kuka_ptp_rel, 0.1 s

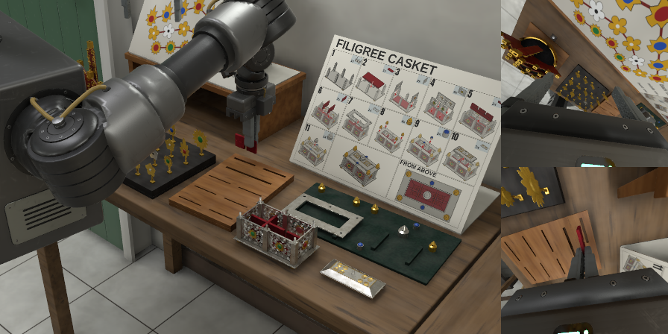R joints 108 -8 -122 72 -62 27 -111, 573 3 82, 1 0 -100, 98 22 1, 4. L joints 143 26 -143 96 -62 43 -173, 536 319 287, 0 0 -100, 64 -77 0, 110. Torso joints 620. Base. Camera -223 -975 788, 54 66 -52, 78 -63 1

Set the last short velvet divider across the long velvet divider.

R: PTP_REL {A1 0.72, A2 2.74, A3 1.83, A4 3.66, A5 -1.24, A6 -1.27, A7 4.75}
R: GRIP(0.0)
